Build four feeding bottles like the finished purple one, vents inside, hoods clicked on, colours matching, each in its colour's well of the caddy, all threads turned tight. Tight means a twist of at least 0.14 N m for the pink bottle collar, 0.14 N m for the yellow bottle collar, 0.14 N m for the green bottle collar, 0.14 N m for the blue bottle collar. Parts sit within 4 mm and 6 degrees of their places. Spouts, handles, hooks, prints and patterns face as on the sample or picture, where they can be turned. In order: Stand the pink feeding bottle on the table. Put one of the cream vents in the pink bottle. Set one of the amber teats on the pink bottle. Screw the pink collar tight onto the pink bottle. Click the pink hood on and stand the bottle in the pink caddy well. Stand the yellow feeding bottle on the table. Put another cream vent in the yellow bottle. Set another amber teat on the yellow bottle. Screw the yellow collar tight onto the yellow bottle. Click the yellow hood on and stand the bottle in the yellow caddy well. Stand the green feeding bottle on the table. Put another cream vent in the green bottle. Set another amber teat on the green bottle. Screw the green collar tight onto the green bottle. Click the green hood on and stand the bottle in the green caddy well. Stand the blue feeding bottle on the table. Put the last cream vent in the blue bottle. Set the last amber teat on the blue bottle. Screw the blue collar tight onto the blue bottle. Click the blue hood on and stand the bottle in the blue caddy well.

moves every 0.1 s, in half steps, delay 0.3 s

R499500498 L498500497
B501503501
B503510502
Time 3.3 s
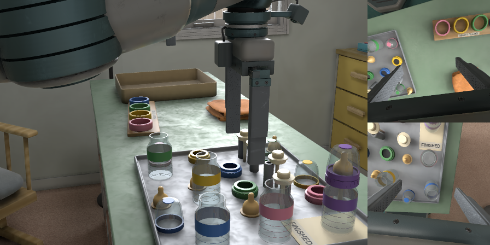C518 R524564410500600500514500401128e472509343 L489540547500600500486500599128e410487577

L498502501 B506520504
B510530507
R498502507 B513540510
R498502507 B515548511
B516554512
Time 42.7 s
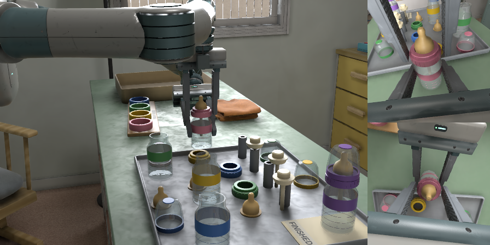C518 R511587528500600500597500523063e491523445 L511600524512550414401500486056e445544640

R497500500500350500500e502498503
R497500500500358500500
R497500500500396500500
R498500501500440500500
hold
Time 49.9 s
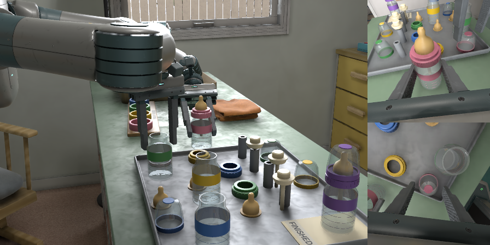C518 R483599498500600500411500453067e478529414 L511600524512550414401500486056e445544640

R498524501
hold
hold
hold
R498502501500500500475
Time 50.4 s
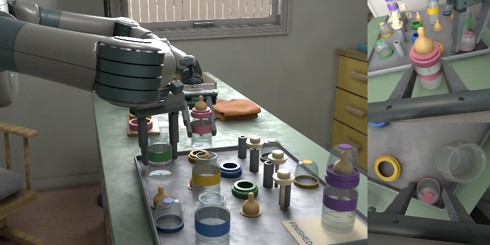C518 R483608498500600500411500453067e478534414 L511600524512550414401500486056e445544640

hold
hold
hold
R498494501
R501466504500494500500
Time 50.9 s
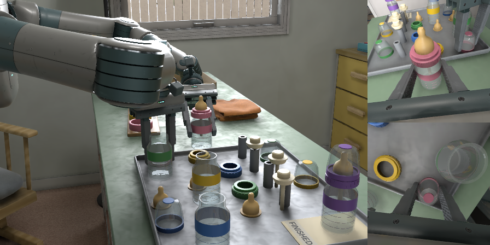C518 R483609498500600500411500453050e478535414 L511600524512550414401500486056e445544640

R504432509500486500500
R513400520500478500500
R524382532500472500500e523428533
R540378550500468500500
R555384563500466500500
R565396576500466500500
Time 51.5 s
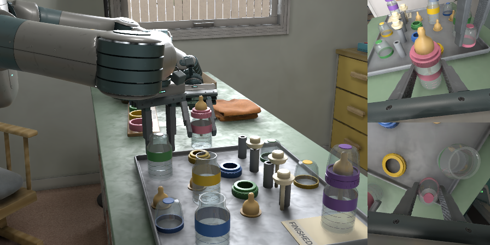C518 R484600499500600500414500448048e478531415 L511600524512550414401500486056e445544640

R574404585500466500500
R577410589499468498500
R579418591499468498500
R571456584500466497500
R561500571500466497500
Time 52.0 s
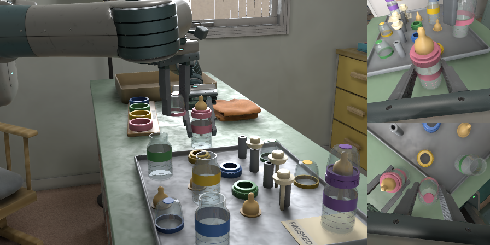C518 R495578511499600500428500430048e485518428 L511600524512550414401500486056e445544639

R542548549502470499500
R522576526502476499500e510534530
R507566510502484499500
R500540503500492497504
R498516501502496499504
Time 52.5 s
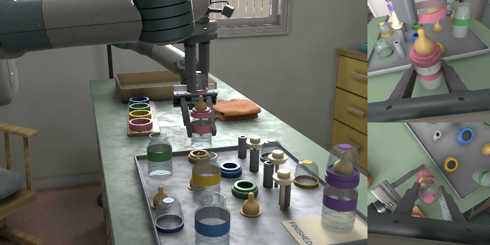C518 R509570527500600500446499416048e491515445 L511600524512550414401500486056e445544639

hold
R497502500500500500490
hold
R497500500
hold
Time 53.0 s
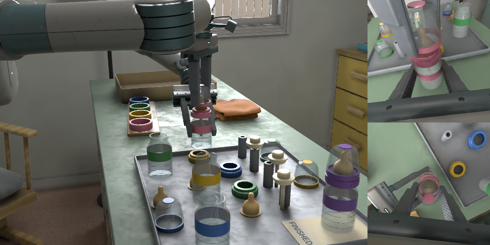C518 R511579528500600500452500412052e491519445 L511600524512550414401500486056e445544639

hold
R500510500
R502518499
R500520497
R499518498
R497514500
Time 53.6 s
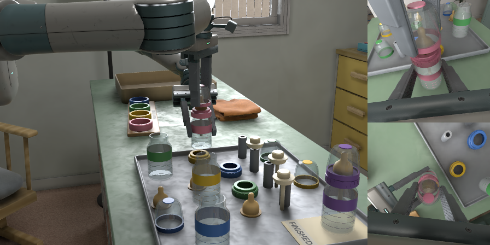C518 R511579528500600500452500412054e491519445 L511600524512550414401500486056e445544639

R497512500
R498508501
hold
hold
R498502501
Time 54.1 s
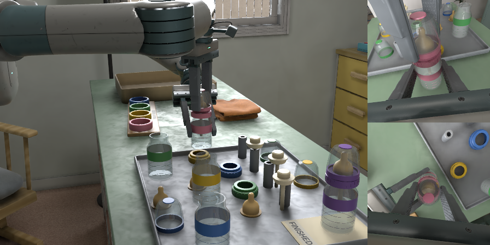C518 R511582528500600501452501412054e491521445 L511600524512550414401500486056e445544639

R498496501
hold
R498500501
R497504500
R497508500
R497508500
hold
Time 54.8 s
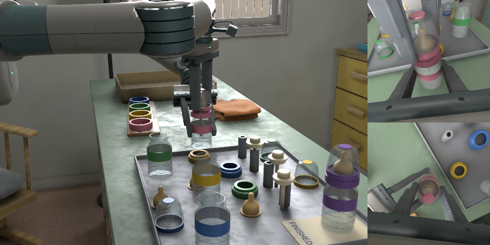C518 R511581528500600500452500412054e491521445 L511600524512550414401500486056e445544639

hold
hold
R497522500
R497540500
R497542500
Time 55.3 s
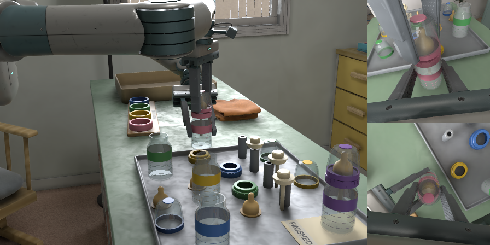C518 R511583528500600500452500412054e491521445 L511600524512550414401500486056e445544639

R497540500
R499524498
R499510498
R499500498498500501500
R497494500
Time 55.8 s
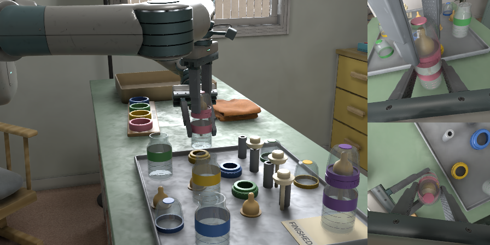C518 R511583528501600501452501412054e491522445 L511600525512550414401500486056e445544639

R497492500
hold
hold
hold
R497496500
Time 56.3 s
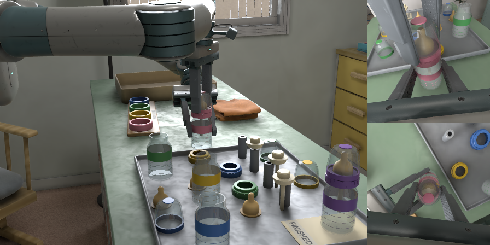C518 R511583528500600500452500412054e491522445 L512600524512550414401499486056e445544639

hold
R497498500500500500512
hold
R497500500
hold
R498484501498498501500
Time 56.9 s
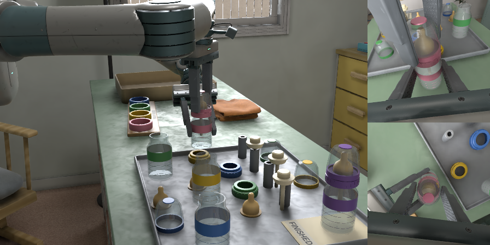C518 R511582528501600500452500412066e491521445 L511600525512550414401500486056e445544640

R498450501498492501500e500466507
R499416496500486500500e498446504
R496392485500480500500
R496406455500478500496
R497448417500476500500
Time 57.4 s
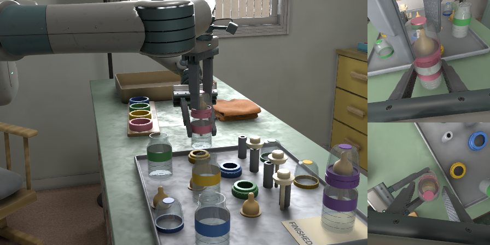C518 R511578528500600500454500411066e491520446 L511600524512550414401500486056e445544639

R496492382500476500500
R498520361500474500500
R498530354498474501500 L497486500
R498534354498476501500e444518382 L492458503
R496534355498476501500 L478436517
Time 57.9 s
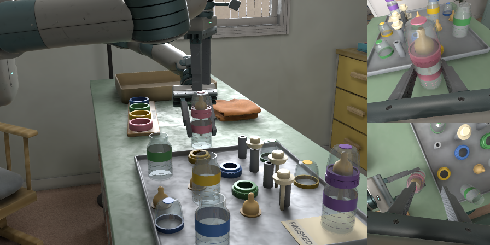C518 R511566515501600500468500405062e488513436 L511600525512550414401500486056e445544640

R496532355500476500500 L452428536
R496530355500474500500 L426438558e457442575
R496530355498476501500 L407458570e441452587
R496532355497476500500 L399476579e430466590
R496534355497476500500 L393492581e420476593
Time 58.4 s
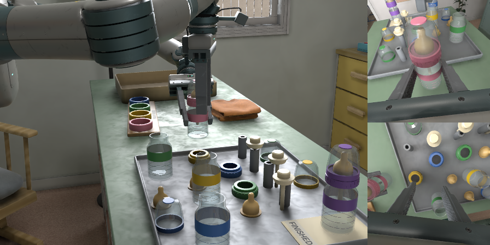C518 R511572485500600501485501401062e476518411 L508591527512550415401500486056e443538644

R498534364499476498500 L391496582e415482589
R497536380500480500500 L391500582e408490587
R497530407500484500500 L391502582e403492584
R498520444 L393504581e399494579
R498510477 L399508576e403498568
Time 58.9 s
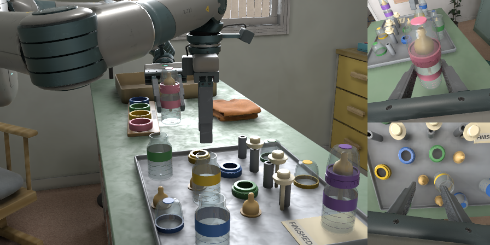C518 R511578457500600500502500400062e459521392 L488587543513550414401500485056e429530662

R498504494497498500500 L414516565e415506554
L436518548e436506538
L462514529e464504519
hold
hold
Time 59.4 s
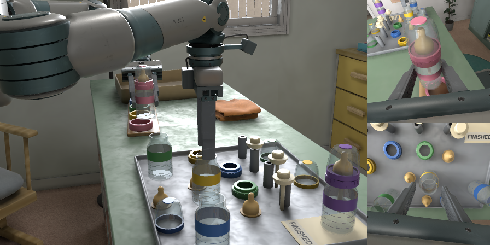C518 R510581448500600500508500400062e452523386 L469588558512550414401500486056e410529677

hold
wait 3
R497508500 L497510500
R497518500 L496522498
R496524498 L496534498
R497526500 L497540500
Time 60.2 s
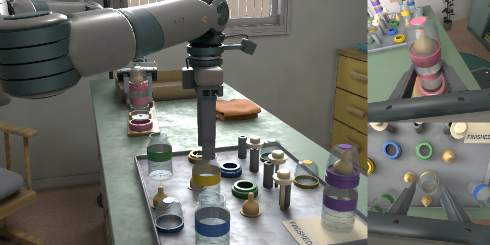C518 R510582448500600500508500400062e452523386 L466589560512550414401500486056e405530680

R499520498 L498536501
L498532501
R500510500 L498534501
L497534500
hold
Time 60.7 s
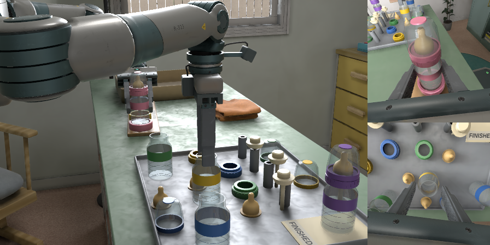C518 R510585447500600500508500400062e452524386 L465593560512549414401499486056e405534680

hold
hold
R496500501500500500477 L499500498499500498520
hold
hold
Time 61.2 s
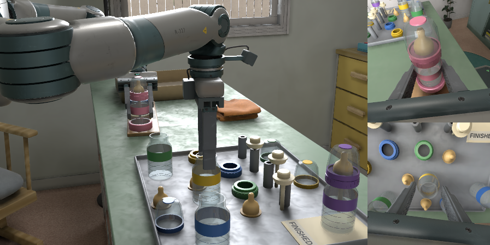C518 R511587447500600500508500400062e452524386 L465597560512551414401499486056e406536679

hold
R497496502 L496500508
R496470505500496500500 L493494533
R497436512500492500500 L492488566
R497406532500486500500 L504482598
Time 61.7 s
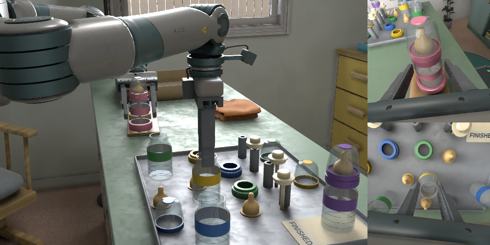C518 R510586447500600500508500400042e452524386 L466597560512550414401500486076e406536679

R498394557500482500500 L523482610e446494525
R498404587500480500500 L563488590e492500503
R500422610500478500500 L600494552e544502479
R501450627500478500500 L621502501e586512455
R500472636500478500500 L624506459e610508440
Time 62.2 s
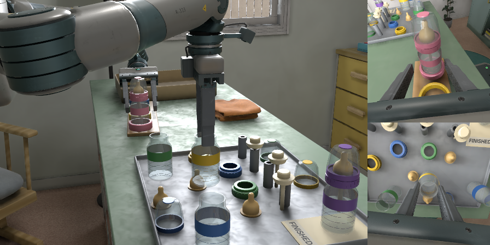C518 R510574451500600500514500401042e455521388 L466595573512550414401500486076e397536684

R498490640500478500500e580476600 L612508423
R496500644500478500500 L600508400
R496508644502478499500 L589508385e605526416
R497512645502478499500 L583510377e600530410
R497514645502478499500 L576512372e596524405
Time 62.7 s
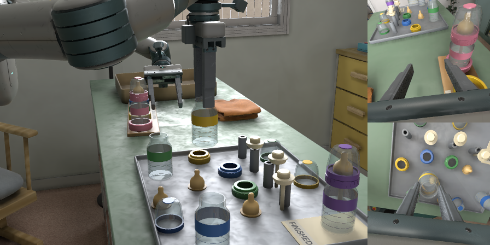C518 R511564476500600499529499404042e470516403 L488595574511550414401499487076e411538676

R497516645502478499500 L570514370e592514403
R497516645500478500500 L557514367e588512398
R496520641500478500500 L546516365e578508401
R497540622502478499500 L530516374e567508407
R497566595502480499500 L521518392e554506419
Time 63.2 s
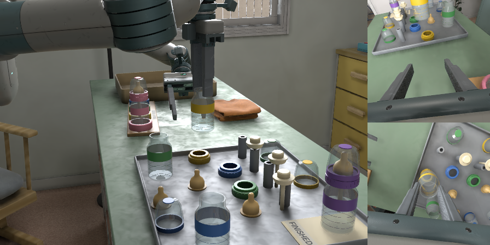C518 R511565502500600499541499409042e484514425 L503596553511550414401500487076e431543658

R496592558502480499500 L510512427e535502446
R497604530502482499500 Le518500471
R497592510502486499500
R498570504502490499500 L498500497
R498540501
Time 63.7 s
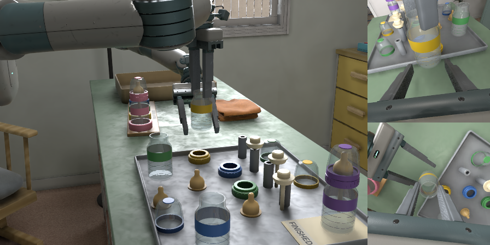C518 R511575527500600499556499417042e491518445 L511600526511550414401500487076e444545641

L497500500
hold
hold
R497504500500500500520 L498502501500500500474
hold
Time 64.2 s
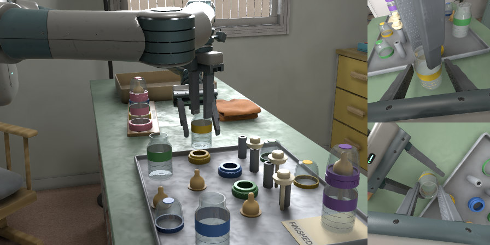C518 R511588528500600500561500421042e491525446 L512600525512550414401500486076e444545640

hold
hold
R499494498500498500500
R504472492500492500500
R513446480500484500480
R531436451500474500500
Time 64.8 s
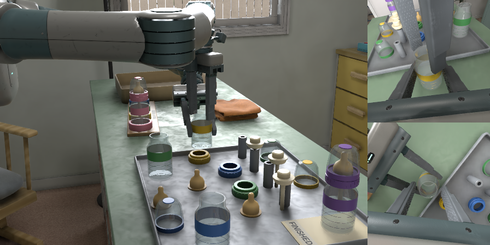C518 R511588528500600500561500421062e491525445 L512600525512550414401500486056e444545640

R551444424500468500500 L497500500
R565470401498464501500
R572494390498462501500
R574512386500460500500
R576522385500460500500
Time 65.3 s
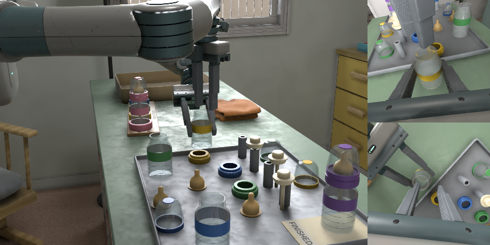C518 R515580522500600500570500429042e490521441 L512600525512550414401500486056e444545640

R576526385499460498500e476506445
R574528389499462498500e482506456
R567530399499466498500e485506464
R556530415499470498500e489506476
R537524442499480498500
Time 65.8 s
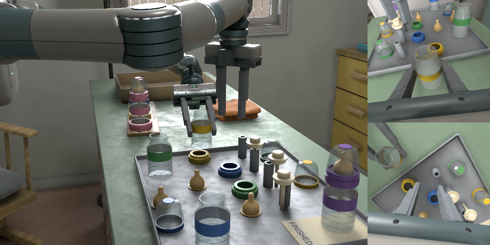C518 R530581500499600500587501450042e485523428 L512600525512550414401500486056e444545640

hold
hold
hold
hold
hold
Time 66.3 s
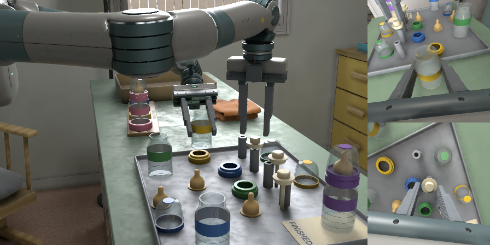C518 R541586484499600500594501467042e482524422 L512600525512550414401500486056e444545640

hold
hold
R498498504
hold
hold
R497500502
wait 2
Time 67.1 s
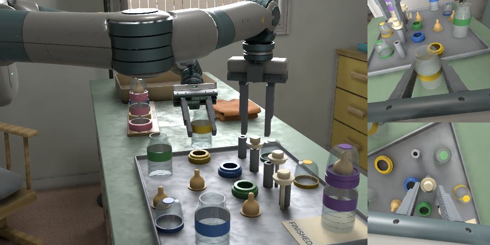C518 R541586484500600500594500467042e482524422 L512600525512550414401500486056e444545640

R496516501
R497530502
R497532502
R498524501
hold
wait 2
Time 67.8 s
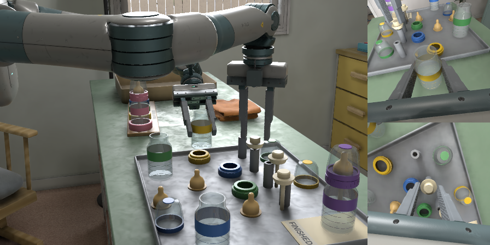C518 R541589484500600500594500467042e482526422 L512600525512550414401500486056e444545640

R497500500500500500479
hold
hold
hold
R497498502
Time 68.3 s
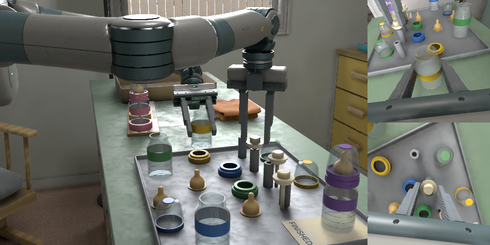C518 R541591484500600500594500467037e482526422 L512600525512550414401500486056e444545640

R497484502
R497464502
R497436502
R497416502
R498404501
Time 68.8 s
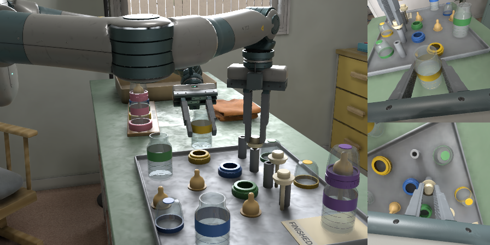C518 R541590484500600500594500467023e482526422 L512600525512550414401500486056e444545640

R495402504
R484418519500492500500e506452518
R470438540500484500500e508460524
R452460566499474498500e513476530
R438474587500466500500e517486540
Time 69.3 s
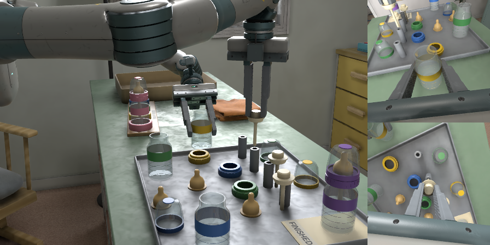C518 R541573485500600500595500467023e483520423 L512600525512550414401500486056e444545640

R430482600500462500500e521490547
R426488604498460501500e522490556
R425490607498460501500e524490565
R425490607500458500500e523486568
R425490607500458500500
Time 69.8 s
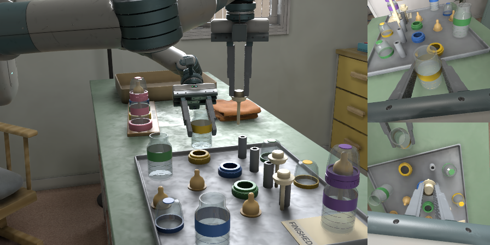C518 R531565499500600500599500487023e485515427 L512600525512550414401500486056e444545640

R426492604501460502500
R431498595501464502500
R442504579501470502500
R461506552
hold
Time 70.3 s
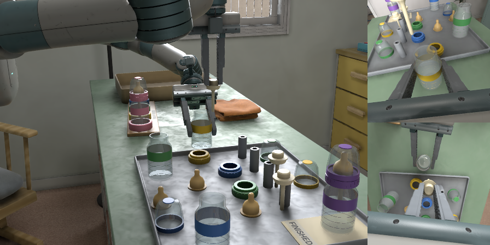C518 R517563520500600499599500515023e489513440 L512600525512550414401500486056e444545640

R490502510
hold
hold
hold
hold
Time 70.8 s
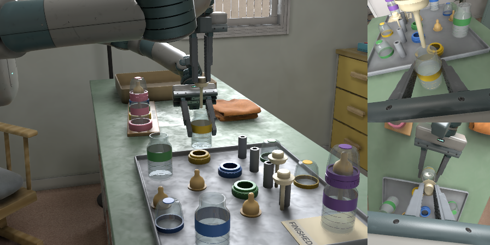C518 R511564528500600500597500525023e491513447 L512600525512550414401500486056e444545640

hold
R499502498
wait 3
R497538502
R495572504
R496600501
R497600502e502548499
R497580500e500534497
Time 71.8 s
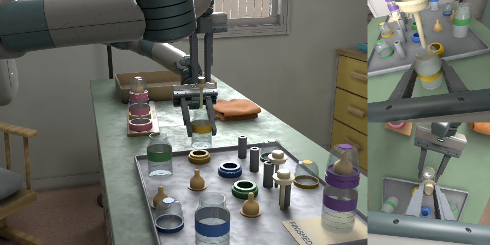C518 R511565528500600500597500525023e491514447 L512600525512550414401500486056e444545640

R497556500
R497532500
R498518501500498500519
R498510501
hold
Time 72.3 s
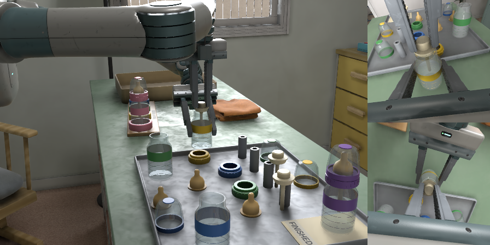C518 R511582528500600500597500525023e491523446 L512600525512550414401500486056e444545640

hold
R497496500
R495474494499494498500
R496454481499488498488
R495464446500478500500
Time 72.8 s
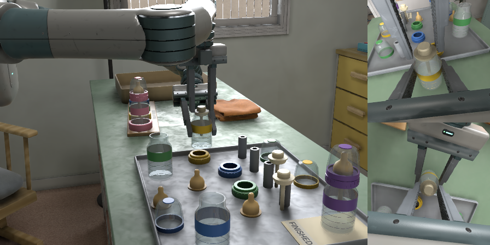C518 R511584529500600500597500526042e492524446 L512600525512550414401500486056e444545640

R491494409500472500500
R490522377500470500500
R488536364500468500500
R488540361500468500500e445516374
R488540361500466500500e438514379
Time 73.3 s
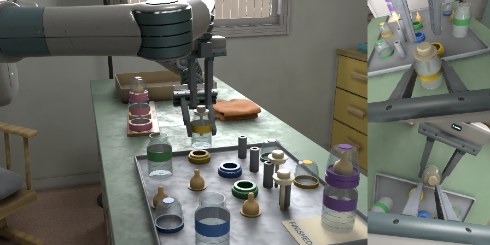C518 R510579522500600500594500535030e490522440 L511600525512550414401500486056e444545640

R486540362500466500500e434512387
R486542362498466501500e430510390
R486542362498468501500
R488542364498468501500
R488542378500472500500
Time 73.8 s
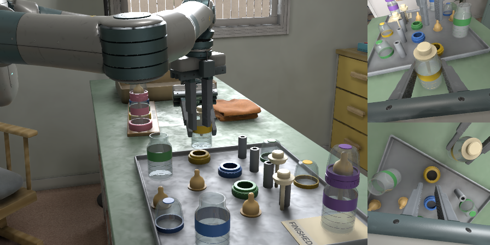C518 R509586495500600500583499555030e478526415 L512600525512550414401500486056e444545640

R490540397500476500500
R492530433499484498500
hold
R497506490
hold
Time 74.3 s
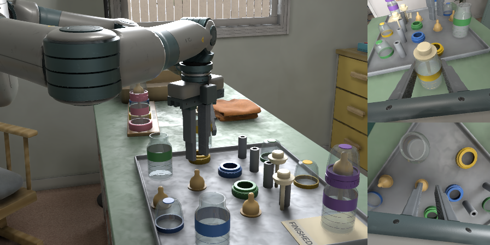C518 R506595469500600500570500571030e463528395 L512600524512550414401500486056e444545640

hold
hold
R497518500
R500534500
R500538500
R500528500500500500500
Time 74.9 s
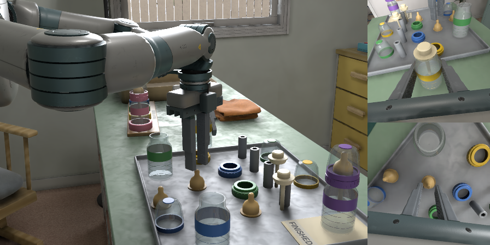C518 R506597464501600500567500574030e460529393 L512600525512550414401500486056e444545640

hold
hold
hold
R497500502500500500480
hold
